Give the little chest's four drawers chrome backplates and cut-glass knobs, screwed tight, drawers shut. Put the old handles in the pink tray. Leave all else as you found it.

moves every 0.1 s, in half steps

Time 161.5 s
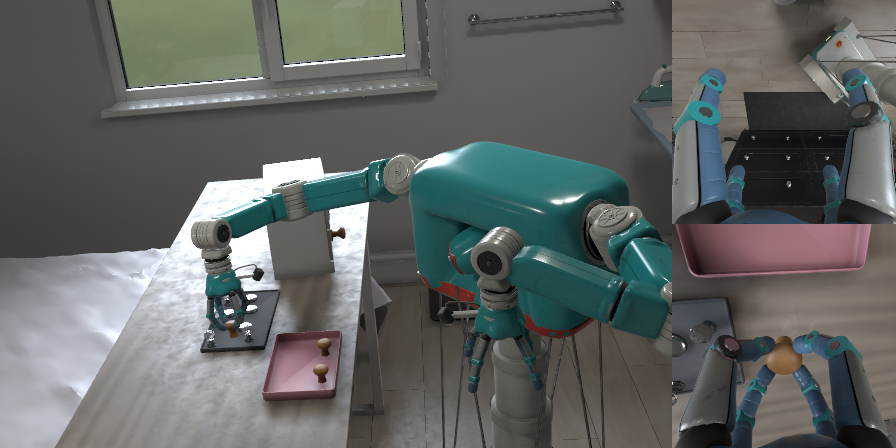C524 R420741650508598483422495437028t500480622i520500622m500521622r479500622e458694724 L550705540500600500434500575126t500573623i573500623m500427623r427500623e617670512

R597544416523492507500i490503496m499488495r512503495
R598538426520494508500i489503496m499488495r512503495
R593532438516498510500i489503496m499488495r512503495
R579526451513500506500i489503496m499488495r512503495
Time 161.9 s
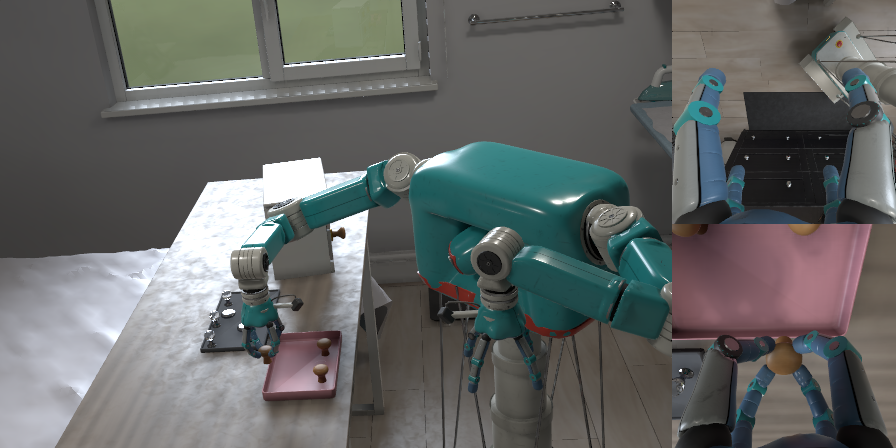C524 R440749635502600497425500434028t500480622i520500622m500521622r479500622e456702710 L550705539500600500434500575126t500573623i573500623m500427623r427500623e617670512

R557516469508500504500i489503495m499488495r512503495
R535506484503500503500i489503495m499488495r512503495
R515500495i489503495m499487495r512503495
Ri490503496m499487495r512503495
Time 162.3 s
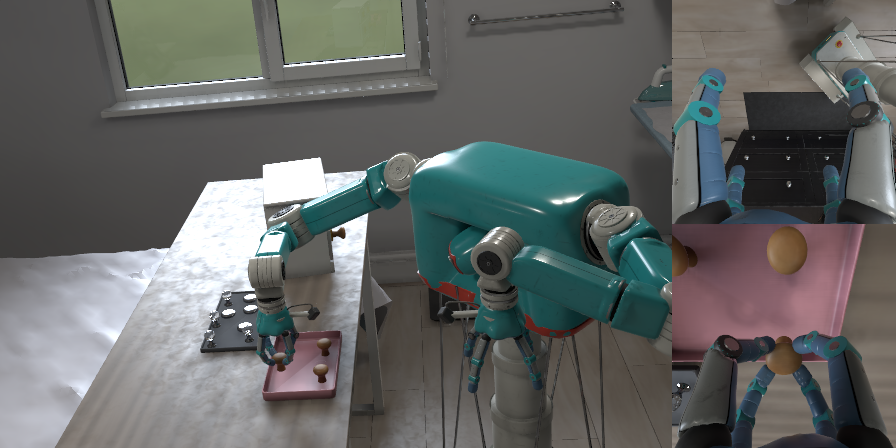C524 R445751632500600500425500434028t500480622i520500622m500521622r479500622e456705705 L550705540500600500434500575126t500573623i573500623m500427623r427500623e617670512

Ri490503496m499487495r512503495
Ri490503496m499488495r512503495
Ri490503496m499488495r512503495
Ri490503496m499488495r512503495
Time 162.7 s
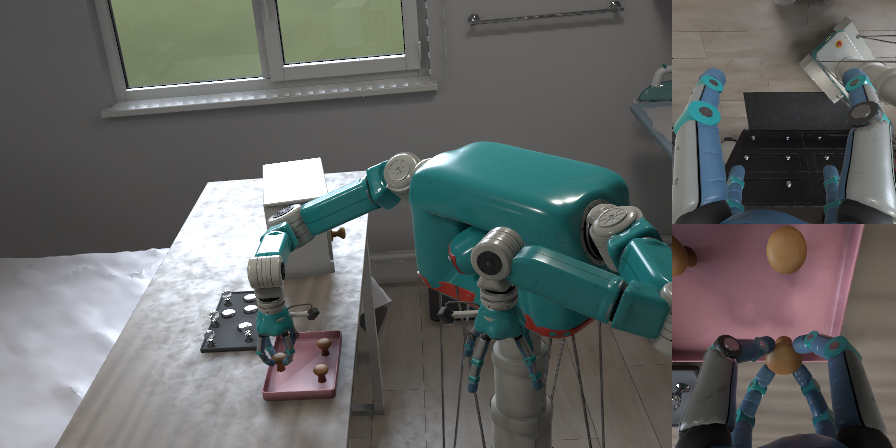C524 R445751632500600500425500434028t500480622i520500622m500521622r479500622e456705705 L550705540500600500434500575126t500573623i573500623m500427623r427500623e617670512

R503496501i490503495m499487494r512503495
Ri489503495m499487494r512503495
Ri490503495m499487494r512503495
Ri490503496m499488495r512503495
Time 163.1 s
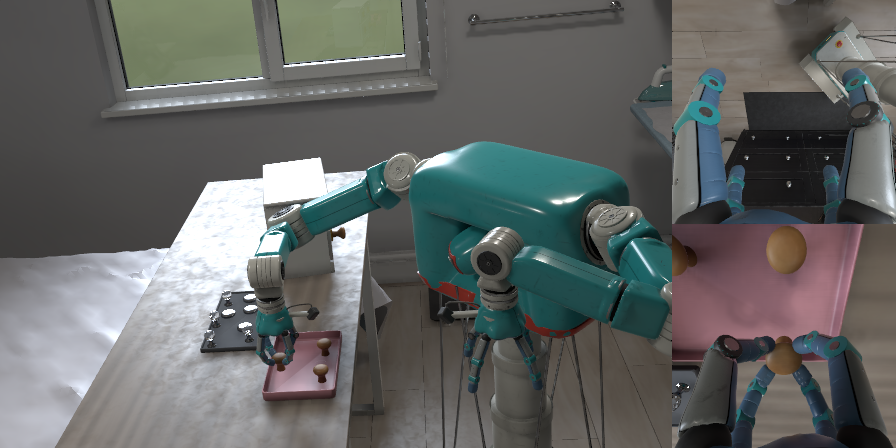C524 R445751632500600500425500434028t500480622i520500622m500521622r479500622e456705705 L550705539500600500434500575126t500573623i573500623m500427623r427500623e617670512

Ri490503496m499488495r512503495
Ri490503496m499488495r512503495
R503504501i490503496m499488495r512503495
R505514503i490503496m499488495r512503495
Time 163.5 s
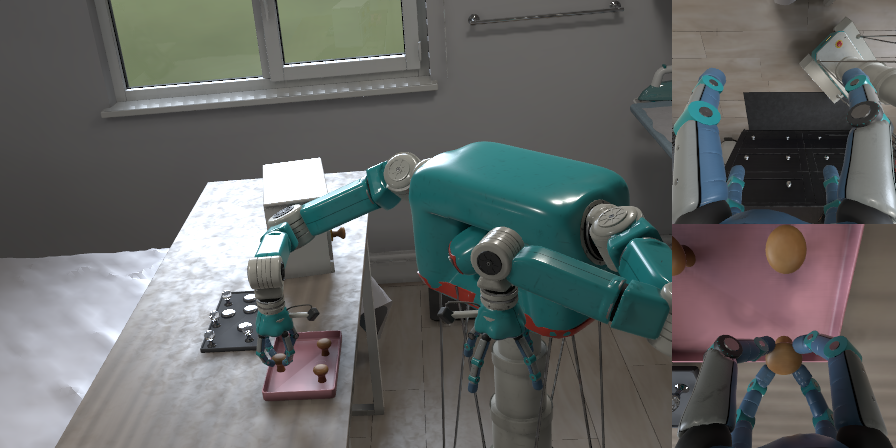C524 R445752631500600500425500434028t500480622i520500622m500521622r479500622e456705705 L550705539500600500434500575126t500573623i573500623m500427623r427500623e617670512

R505522503i490503496m499487495r512503495
R505526503i490503496m499487495r512503495
R504522501i490503496m499487495r512503495
R504516501i490503496m499487495r512503495
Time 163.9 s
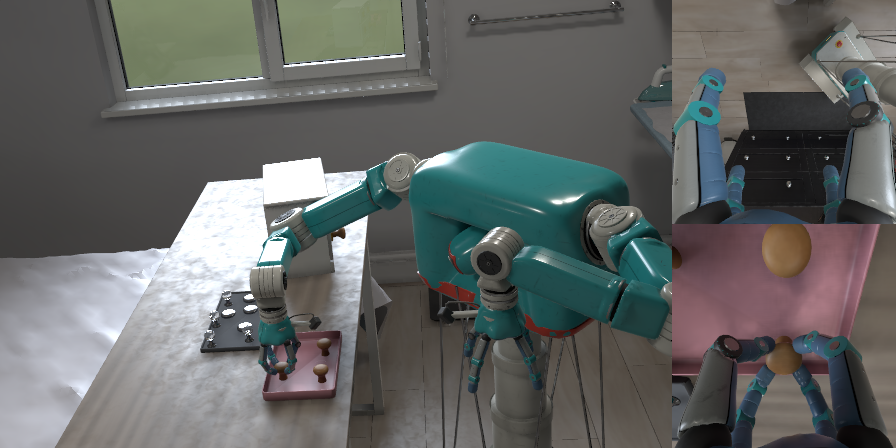C524 R446757631500600500425500434028t500480622i520500622m500521622r479500622e457707705 L550705540500600500434500575126t500573623i573500623m500427623r427500623e617670512

R503510503i490503496m499487494r512503495
R503506503i490503496m499487494r512503495
R503502501i490503496m499487494r512503495
Ri490503496m499487494r512503495
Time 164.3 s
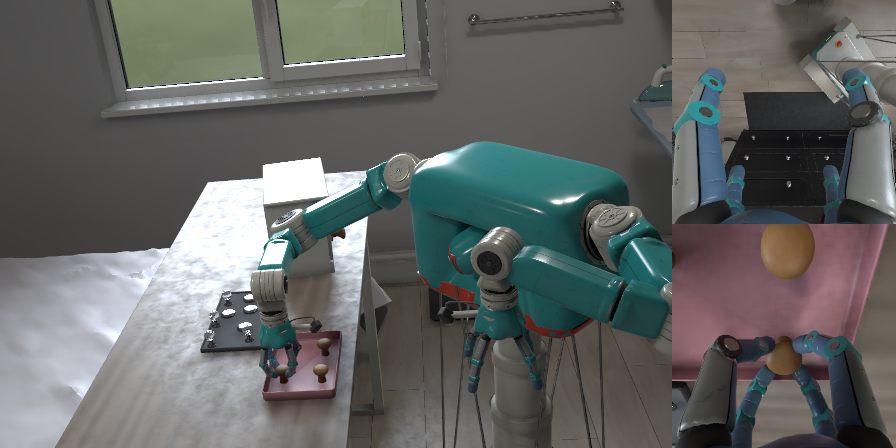C524 R446759632500600500425500434028t500480622i520500622m500521622r479500622e458708705 L550705540500600500434500575126t500573623i573500623m500427623r427500623e617670512

Ri490503496m499487494r512503495
Ri490503496m499487494r512503495
Rt500507497i492502497m499490496r509502497
Rt500502499i497501499m500497499r503501499
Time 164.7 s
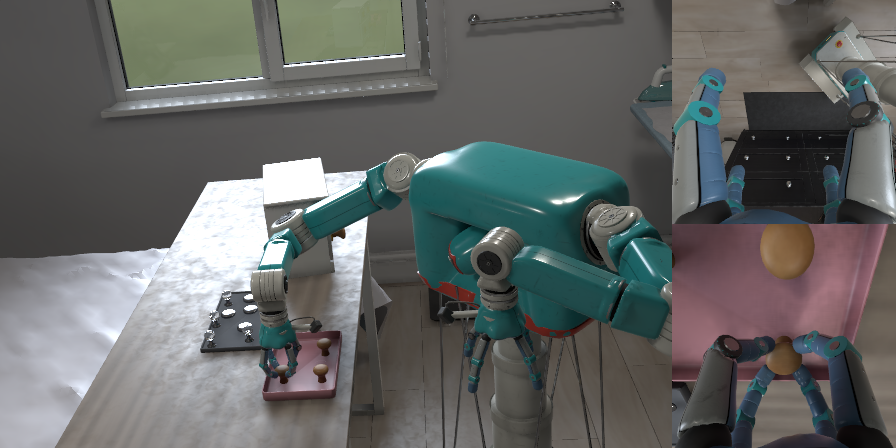C524 R446759632500600500425500434028t500480622i521500622m500521622r479500622e458708705 L550705540500600500434500575126t500573623i573500623m500427623r427500623e617670512

Rt500499500i501500500m500501500r499500500
Rt500498500i502500500m500502500r498500500
Rt500497500i503500500m500503500r497500500
Rt500496500i504500500m500504500r496500500
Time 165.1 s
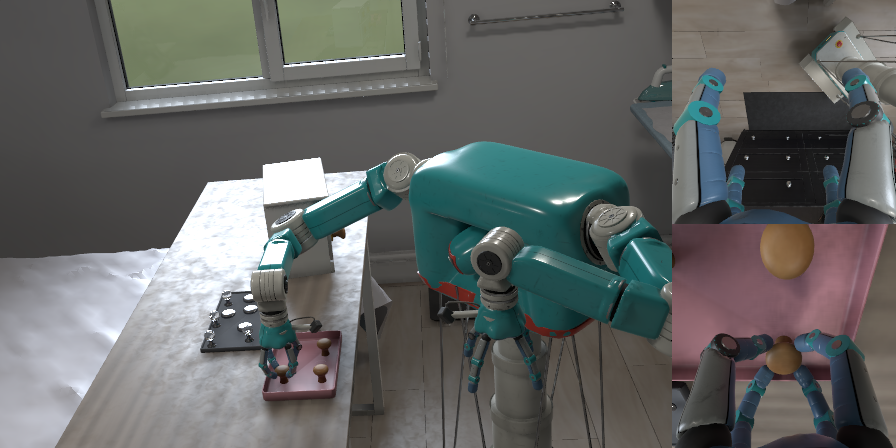C524 R446759631500600500425500434034t500477622i523500622m500524622r476500622e458708705 L550705540500600500434500575126t500573623i573500623m500427623r427500623e617670512

Rt500495500i505500500m500505500r495500500
Rt500495501i505500501
Rm500503501r497500501
hold
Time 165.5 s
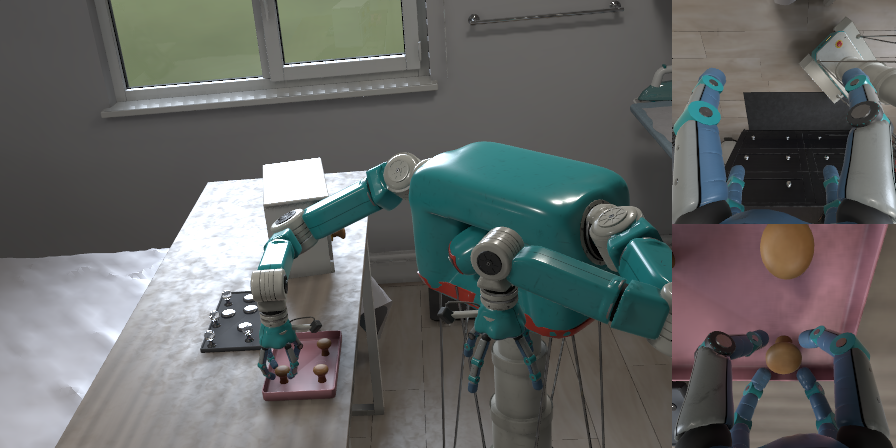C524 R446759631500600500425500434043t500471623i528500623m500528623r471500623e458708705 L550705539500600500434500575126t500573623i573500623m500427623r427500623e617670512

R503494501t500499500
R503482501i501500500
R503468501
R503462503
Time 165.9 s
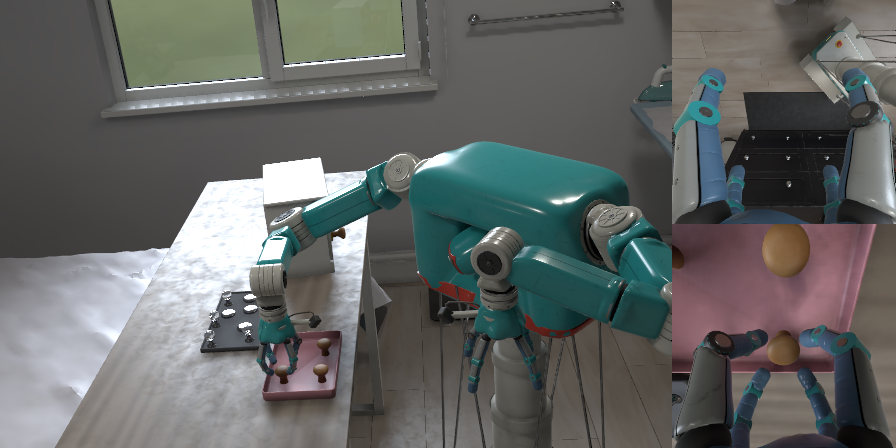C524 R446755631500600500425500434045t500471623i529500623m500529623r471500623e457707705 L550705539500600500434500575126t500573623i573500623m500427623r427500623e617670512

R503466503
R503478501
hold
hold
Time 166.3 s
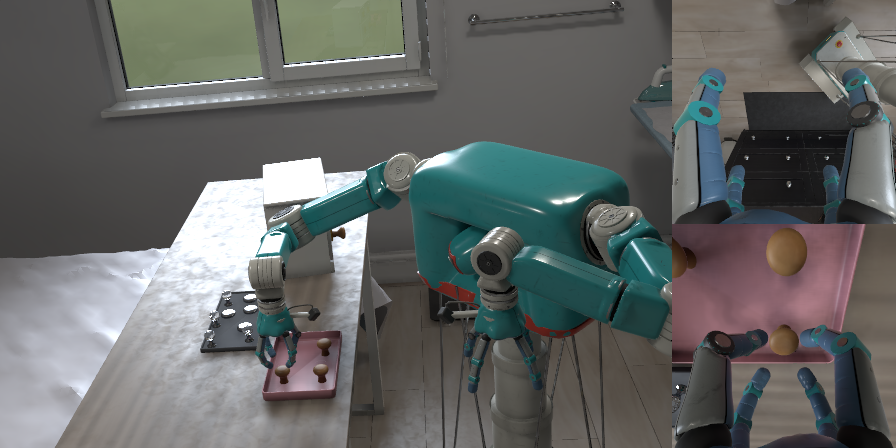C524 R446751632500600500425500434045t500471623i529500623m500529623r471500623e456705705 L550705539500600500434500575126t500573623i573500623m500427623r427500623e617670512

hold
R507482508499504504500
R509462516497508509500i501500500m500501500
R511434528491514518500
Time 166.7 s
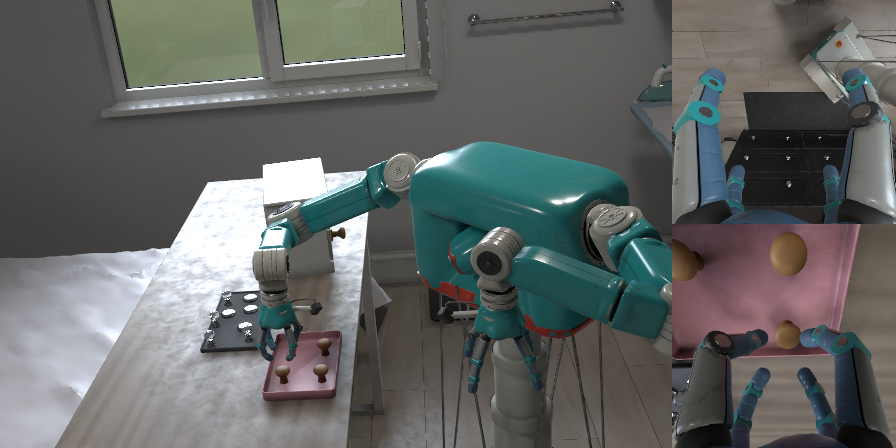C524 R446746634495600498422495438045t500471623i529500623m500529623r471500623e456704707 L550705539500600500434500575126t500573623i573500623m500427623r427500623e617670512

R512412536487522523500e492458532
R507390535479530526500e488430542
R500378527471534526500t500499500r499500500e492430540
R487374513462536525500
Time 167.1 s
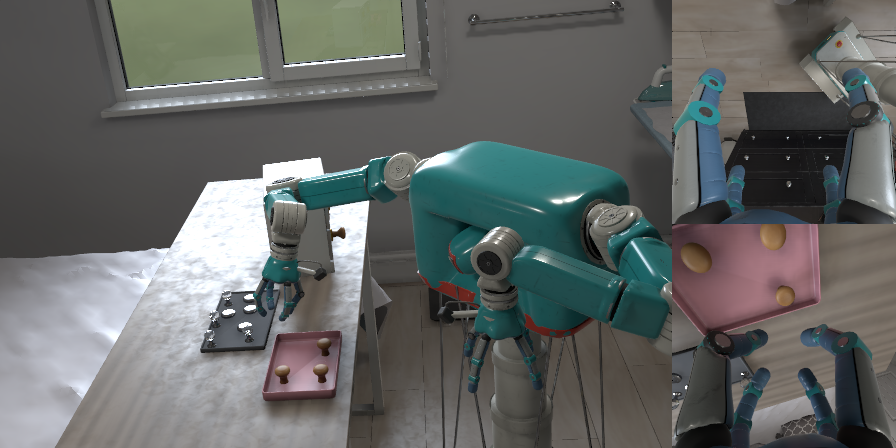C524 R446722639474595484414469460046t500470623i530500623m500530623r471500623e455690719 L550705539500600500434500575126t500573623i573500623m500427623r427500623e617670512

R477378501452536520500
R467386496446536513500
R462394493441536506500
R463406495439532499500
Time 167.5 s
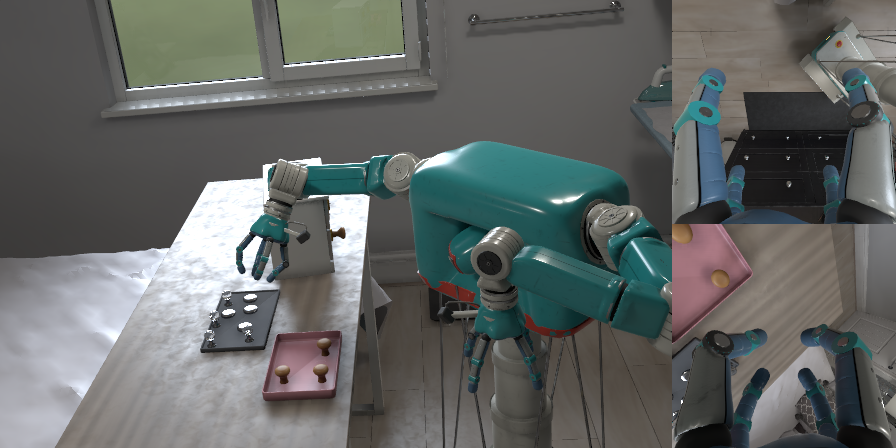C524 R438698637458580457411454501047t500470623i530500623m500530623r470500623e457683728 L550705540500600500434500575126t500573623i573500623m500427623r427500623e617670512

R463416502437530493500
R470426516436530489500
R478434528436528483500i501500500m500501500e523550526
R487442544436524479500e530568526
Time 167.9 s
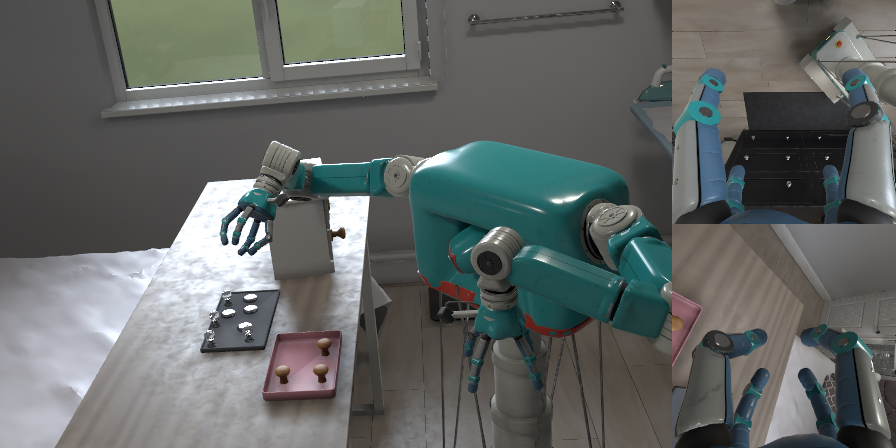C524 R432682640454558433411473538047t500470623i530500623m500530623r470500623e463688738 L550705540500600500434500575126t500573623i573500623m500427623r427500623e617670511

R494448559437522474500e535580524
R504456578438522472500e545592523
R516462594440522471500t500499500r499500500
R527472609444520470500
